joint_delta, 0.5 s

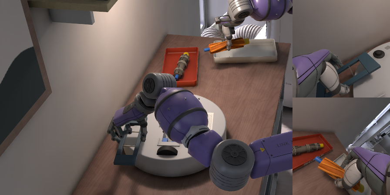R joints 124 67 -75 112 -122 107 -89, 522 -367 117, -2 2 -100, 56 -83 -2, 18, tips 15 24 124, 15 69 126, 6 45 63, -10 43 56. L joints 127 44 -76 86 61 -82 51, 664 232 139, 0 0 -100, -98 -20 0, 54, tips 15 -12 125, 24 -81 125, 6 -81 125, -11 -43 56. Torso joints 286. Base. Camera 152 1186 1064, 34 -73 -59, -93 -35 -11

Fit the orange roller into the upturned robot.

R539328502492529493397485t501515497i503485497m500500500r500500500 L499501499500500502501485t504461490i498521496m500519495r500500500 B500500500
